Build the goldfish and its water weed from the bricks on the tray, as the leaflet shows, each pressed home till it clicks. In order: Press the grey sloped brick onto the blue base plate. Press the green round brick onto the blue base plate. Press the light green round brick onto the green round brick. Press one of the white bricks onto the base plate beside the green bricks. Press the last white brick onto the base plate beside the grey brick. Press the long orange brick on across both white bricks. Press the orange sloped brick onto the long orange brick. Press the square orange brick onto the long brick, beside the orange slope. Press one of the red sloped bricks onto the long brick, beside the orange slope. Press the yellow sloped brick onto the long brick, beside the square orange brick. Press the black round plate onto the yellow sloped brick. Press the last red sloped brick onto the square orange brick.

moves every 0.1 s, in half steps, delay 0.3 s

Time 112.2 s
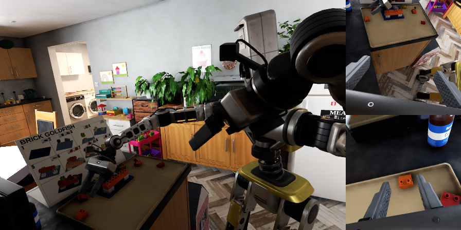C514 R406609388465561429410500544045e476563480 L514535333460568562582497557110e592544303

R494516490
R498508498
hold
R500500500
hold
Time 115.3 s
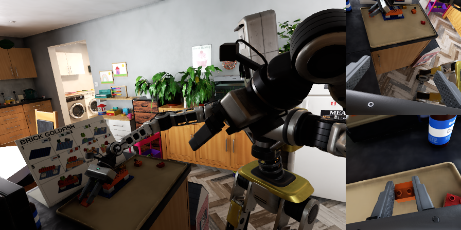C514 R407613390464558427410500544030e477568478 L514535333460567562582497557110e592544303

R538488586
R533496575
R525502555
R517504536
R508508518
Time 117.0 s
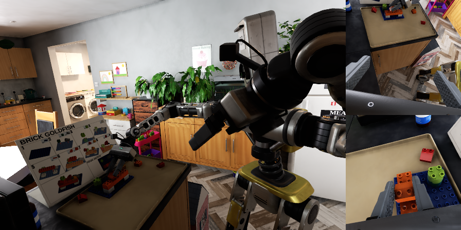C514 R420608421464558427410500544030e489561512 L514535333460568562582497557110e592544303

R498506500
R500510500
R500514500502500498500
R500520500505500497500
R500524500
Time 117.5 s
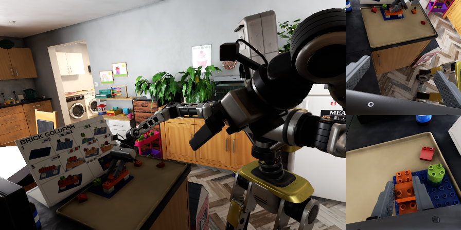C514 R420610421465558427410500543030e489562512 L515535333460568562582497557110e592544303

R500524500505500497500
hold
hold
R500510500502500498500
R500500500500500500510
R500498500500500500509
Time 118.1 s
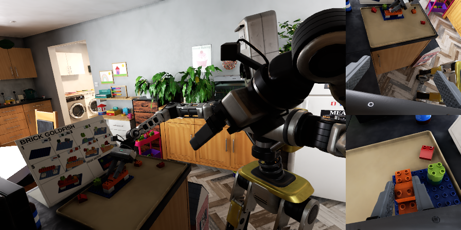C514 R420611421465559427410500544030e489562511 L515535333460567562582497557110e592544303

hold
hold
R500498500
R502488502
R504478509
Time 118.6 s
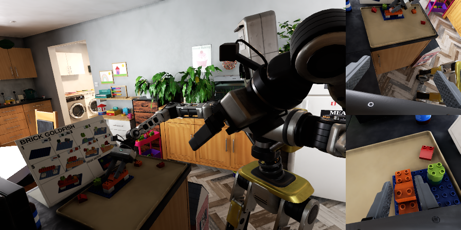C514 R420610421465559427410500544039e489562512 L514535333460568562582497557110e592544303

R509470523500498500500
R516470538500498500506
R522476558500498500500
R529486574500496500500
R533496585
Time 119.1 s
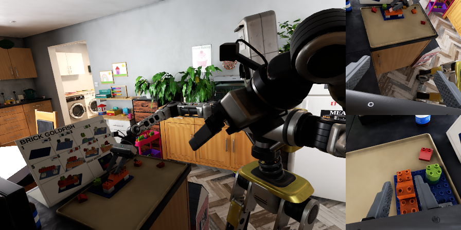C514 R421605425465559427410500543039e491561514 L514535333460568562582497557110e592544303

R534502587500496500500
R534510587500496500500
R534520587500494498500
R531528584
R528534576500496500500
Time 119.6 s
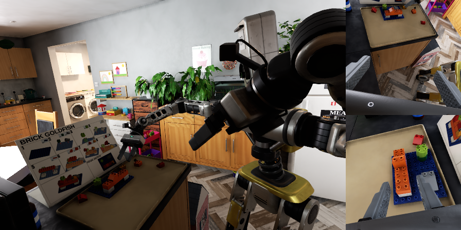C514 R429603446467558426409499541045e504559527 L514535333460567562582497557110e592544303

R524536560
R517534545500498500500
R509528526
R504520511
R502510502
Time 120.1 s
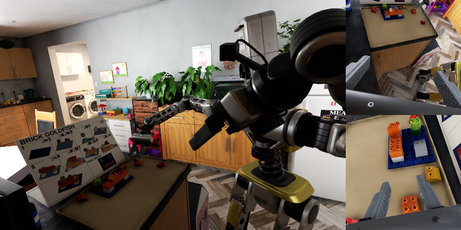C514 R437611466469559425407500538045e516556535 L514535333460568562582497557110e592544303

hold
hold
hold
R500510500
R500518500
R500526500
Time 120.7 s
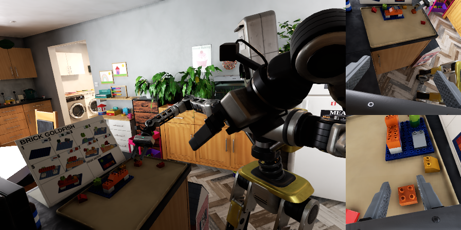C514 R438615468470559425407500537045e517556536 L514535333460568562582497557110e592544303

R500528500
R500524500
R500518502
hold
hold
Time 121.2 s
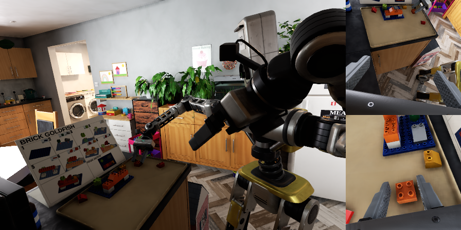C514 R438620468470559425407500537045e515557535 L514535333460568562582497557110e592544303

hold
R502500500500498500460
R500500500500498500460
R500500500500500500460
hold
hold
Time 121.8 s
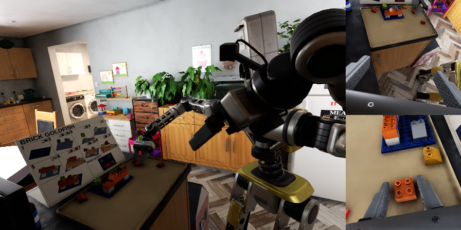C514 R438622468470559425407500537040e514557534 L514535333460568562582497557110e592544303

hold
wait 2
R496486491
R492472480
R488460463500502500500
R481454447500504500500
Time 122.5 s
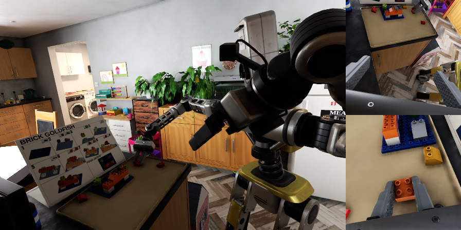C514 R438622468470559425407500537030e514557534 L514535333460568562582497557110e592544303

R475450429500504500500
R471452416500504500500
R468462411500506500500
R468474413500506500500e447506462
R470488420500506500500e449504460
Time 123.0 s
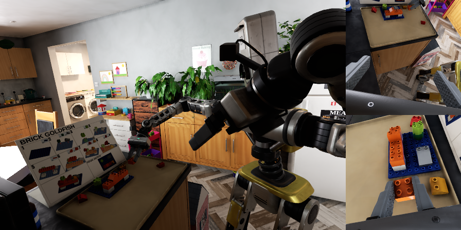C514 R433610454469559426408500539030e511558532 L514535333460568562582497557110e592544303

R475496429e455502462
R481502447e466502468
R487504466498502500500
R493508484
R499510494500502500500
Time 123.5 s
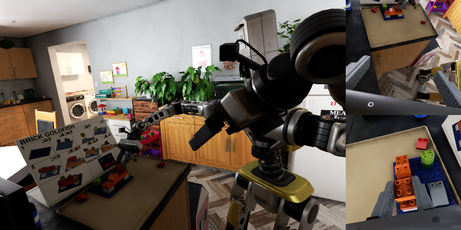C514 R426605433466559427409500542030e498559522 L514536333460568562582497557110e593544303

R500510500
R500508500
hold
R500502500
hold
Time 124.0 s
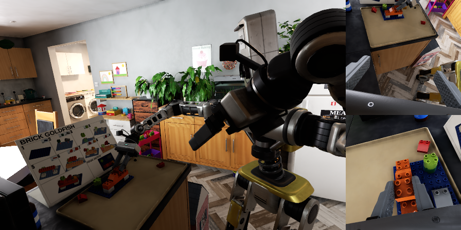C514 R424608430465559427410500544030e495560519 L514535333460568562582497557110e593544303

hold
R498502500
R497502497
R497502495
R498504498
R498506500
R500506500
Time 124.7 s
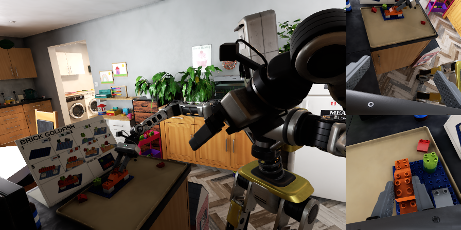C514 R424608429465559427410500544030e494560518 L514535333460568562582497557110e593544303

R500504500
R500506500
R500510500
R500514500502500500500
R500520500504500499500
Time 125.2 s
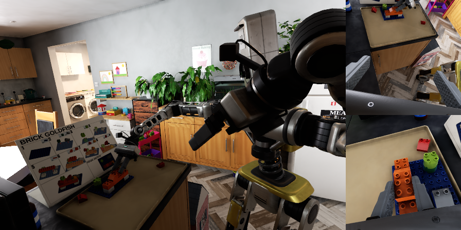C514 R424610429465559427410500544030e494560518 L514535333460568562582497557110e593544303

R500524500505500497500
R500522500
hold
hold
R502510500502500498500
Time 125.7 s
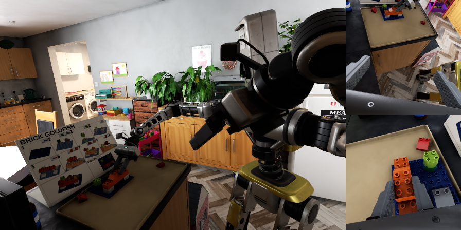C514 R424611429464559427410499544030e493561517 L515535333460567562582497557110e593544303

R502500500500498500510
hold
R500498500500500500500
hold
R500496500
R498488500
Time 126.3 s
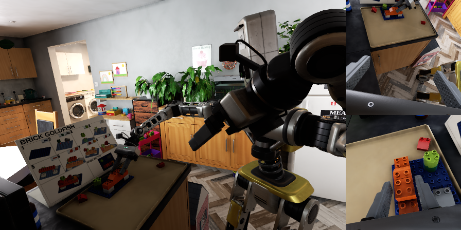C514 R424611429465559427410500543040e494561518 L514536333460568562582497557110e593544303

R495478497500502498500
R486470489505508497500
R476470480507514497500
R461478471510520494500
R450488465512524492500
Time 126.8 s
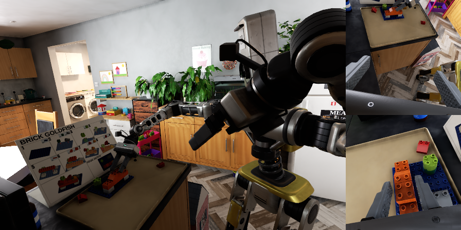C514 R423607428464560428411500545040e493560517 L514535333460568562582497557110e592544303

R445494459514528491500
R444502457514530491500
R442510457513530488500e457482409
R442522459511530488500
R445528459511528488500
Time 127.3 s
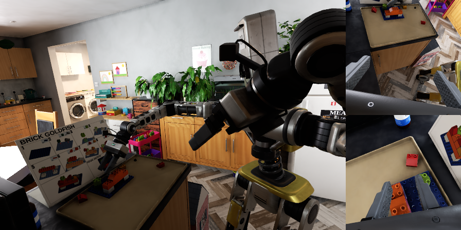C514 R411603419455569443422500562040e485557506 L514535333460568562582497557110e593544303

R451538463511526488500
R461538471508522492500
R472536479506516493500
R484530488503508497500
R493520494500504498500
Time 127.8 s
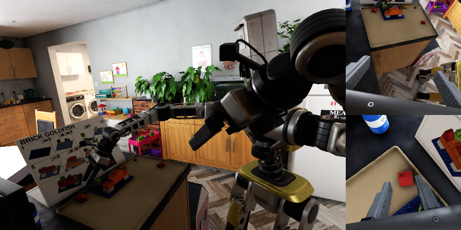C514 R397610408451579463440500580040e476555480 L514535333460568562582497557110e593544303

R498510500
hold
hold
R496508499
R494518499
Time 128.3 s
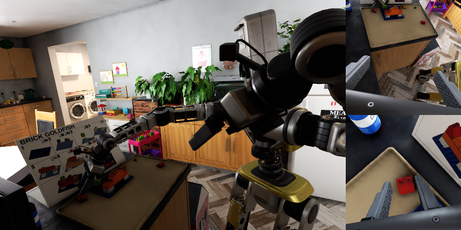C514 R394615406451581468445500583040e475559469 L514535333460568562582497557110e593544303

R495524497
R497526497
R498520498
R500516500
hold
R500502500
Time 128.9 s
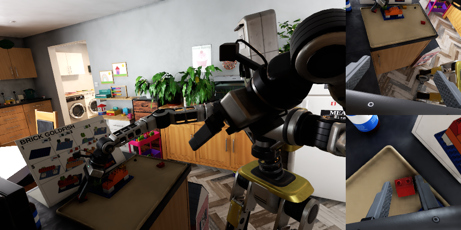C514 R393620406451581468445500583040e476561467 L514535333460568562582497557110e593544303

R500500500500500502460
hold
hold
R500500500
hold
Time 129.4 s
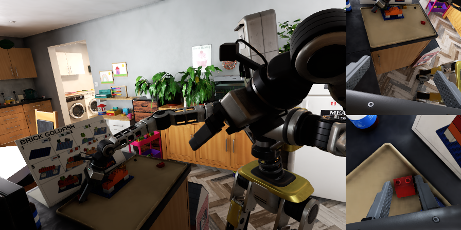C514 R393622406451581468445500583030e476562467 L514535333460568562582497557110e593544303

hold
R506486501500496500500
R511472505500492500500
R523458509500486500500
R534452512500480498500
R544450516500472500500
R551454517500466500500
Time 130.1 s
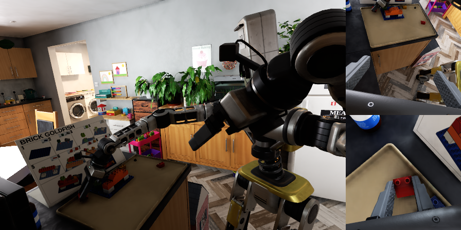C514 R394619406451581466442499582030e475561470 L514535333460568562582497557110e593544303

R555464518500464500500
R555476518500464498500
R550490517500468498500
R544498516498472500500
R534502512498478500500
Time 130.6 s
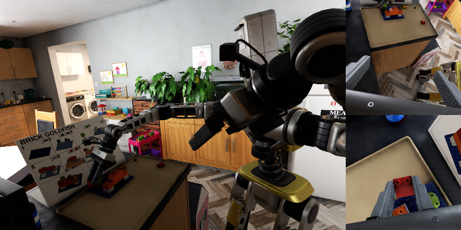C514 R406607410461581455423499564030e477555486 L514535333460567562582497557110e593544303

R523504507500484498500
R510508502
R502512502500498500500
R500512502
R500508500
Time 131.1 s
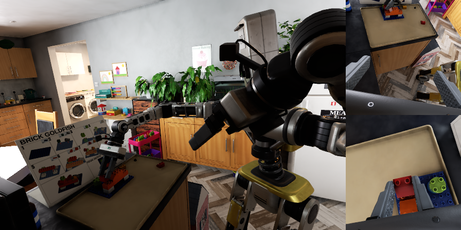C514 R416606414474581447410500544030e480556495 L514535333460568562582497557110e593544303

R500504500
hold
hold
R502502502
R501502504
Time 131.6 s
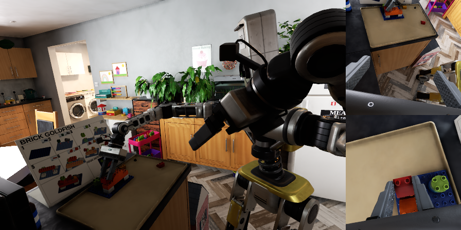C514 R417608414474581447410500544030e480557496 L514535333460568562582497557110e593544303

R501504504
R502504502
R502506500
R500506500
R500506500
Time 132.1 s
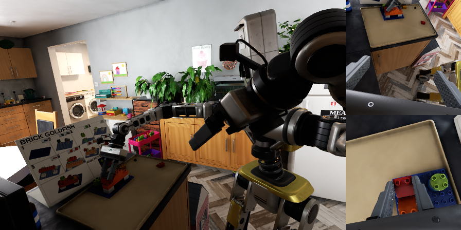C514 R417609415474581447410500544030e481558496 L514535333460568562582497557110e593544303

R500506500
R500510500
R500516500502500498500
R500524500505500497500
R500530500
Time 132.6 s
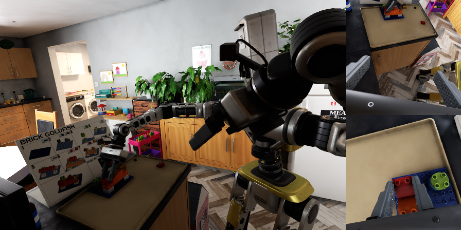C514 R417610415474580447410500544030e481558496 L515535333460568562582497557110e593544303

R500528500
hold
hold
R500512500502500498500e500494500
R502502500500500500510
R502500500500500500509
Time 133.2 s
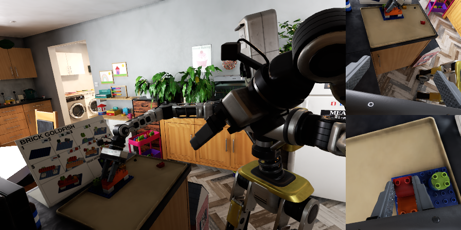C514 R417611415474581447410499544030e480558496 L515535333460567562582497557110e593544303

R500496500
hold
R500498500
R499488504500496498500
R500476508502492498500
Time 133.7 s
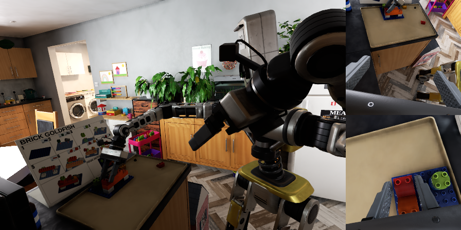C514 R417611415474581447410499544039e481557496 L514535333460568562582497557110e592544303

R500470516505486497500
R499470524509480496506
R499476531511472496500
R503486535513466497500
R502496539515464497500
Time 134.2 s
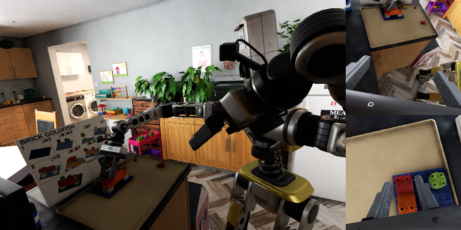C514 R417606417478582447408500539039e481556496 L514535333460568562582497557110e592544303

R502500539515464497500
R502500537515464499500
R502500539516464500500
R500500539516464501500
R500502539516464501500
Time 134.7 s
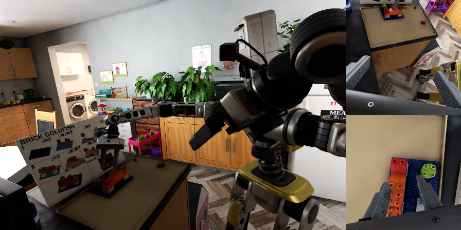C514 R417603427496589454400500509045e479555493 L514535333460568562582497557110e592544303

R502502539516464503500
R502500539516466503500
R502500539515466505500
R502500539513464505500
R502500539513464505500
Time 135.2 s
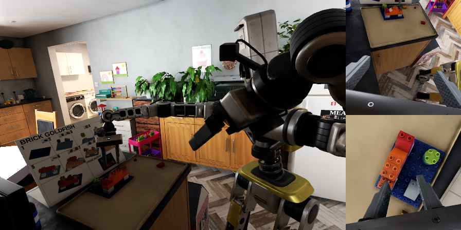C514 R417603437508594467403500476045e478553487 L514535333460568562582497557110e593544303

R500500539513464507500
R500504539514464509500
R502508539512464509500
R502516539512466509500
R502524539510466510500
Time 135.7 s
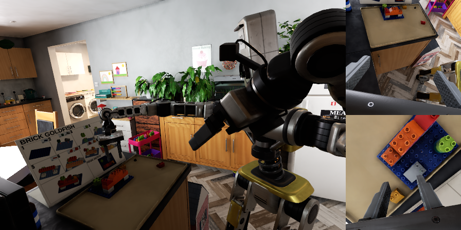C514 R418603448511598483416500445045e478552486 L514535333460568562582497557110e592544303

R502534537510466510500
R501538533508468510500
R500538527506476510500
R500536520505482507500
R501528513
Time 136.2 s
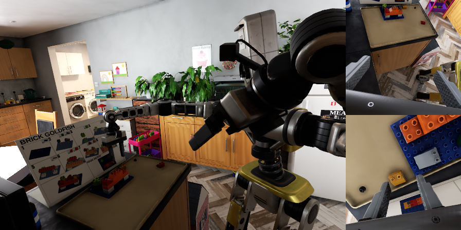C514 R418608458505600496438500421045e480553493 L514535333460568562582497557110e592544303

R501518504502496502500e500498502
R500508502
hold
R500500500
hold
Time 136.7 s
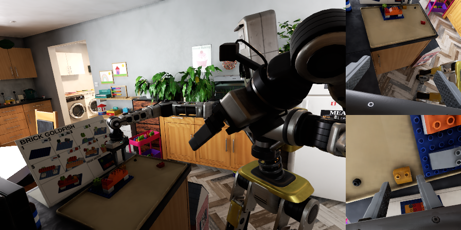C514 R418617463500600500451500413045e481555497 L514536333460568562582497557110e592544303

R500502500
R500508500
R500518500498500498500
R500526500
R500528500
R500522500
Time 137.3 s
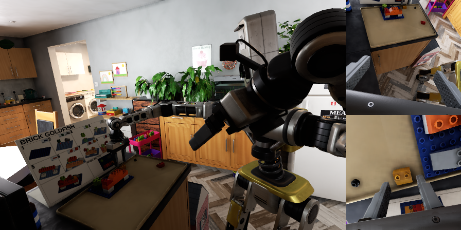C514 R418618463500600500451500413045e481555498 L514535333460568562582497557110e592544303

R500516500
R500510500
hold
hold
R500498500500500500460
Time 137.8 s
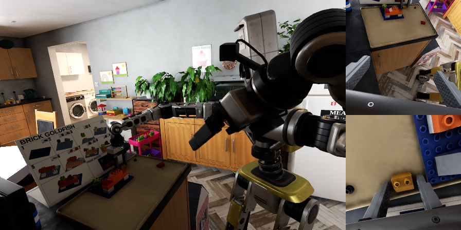C514 R418624463501600500451500413045e481557497 L514535333460568562582497557110e592544303

R500498500500500500460
R500500500500500500463
hold
hold
hold
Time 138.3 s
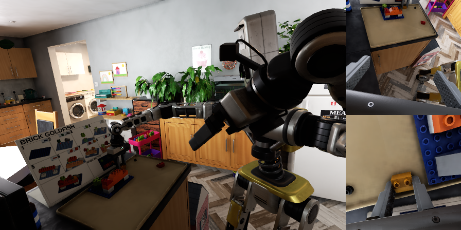C514 R418624463501600500451500413030e481557497 L514535333460568562582497557110e592544303

R500486498500502500500
R503472497500508500500
R504458493500516500500
R505452489500522500500
R508450483500528500500
R510454482500534500500
R508464481500536500500
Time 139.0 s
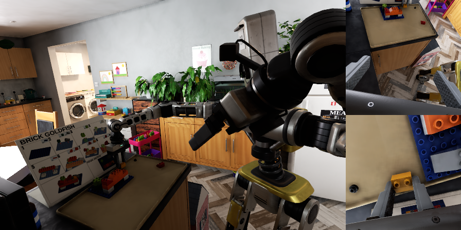C514 R419619462500600500445500416030e481556497 L514535333460568562582497557110e592544303

R509476479500536500500
R509490479500536500500
R509496479500536500500
R509500479500536500500
R509500477500536500500
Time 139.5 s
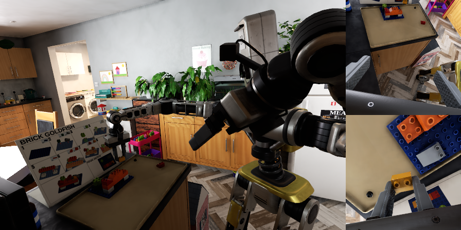C514 R421608457500600500423500437030e481552497 L514535333460568562582497557110e592544303

R509500479498536500500
R509500479498536500500
R509500479500536500500
R509500479500536500500
R508500481500538500500e497494493
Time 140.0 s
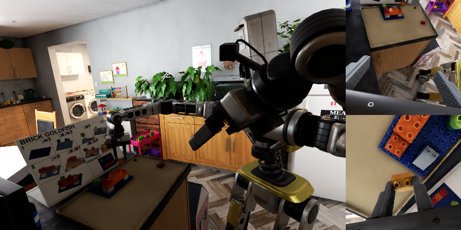C514 R423608452500600500406500466030e481551496 L514535333460568562582497557110e592544303

R508500481500538500500e496492491
R509500479500536500500e499492494
R511500480500536500500
R509500479500536500500
R508500481498536500500
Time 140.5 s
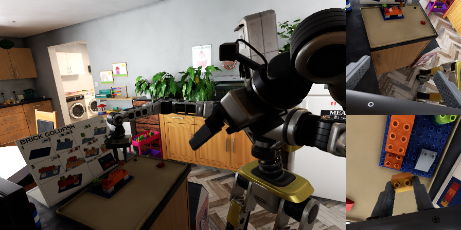C514 R425607446500600500400500500030e480550494 L514535333460568562582497557110e593544303

R508500481498534500500
R508500483500528500500
R505502487500520500500
R504504493500514500500
R502508498500508500500
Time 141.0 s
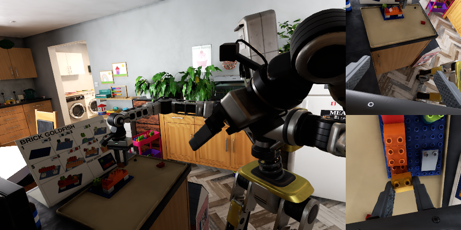C514 R428608441500600499405500533030e480550492 L514535333460568562582497557110e593544303

R500510500
R500510500
R500508500
hold
hold
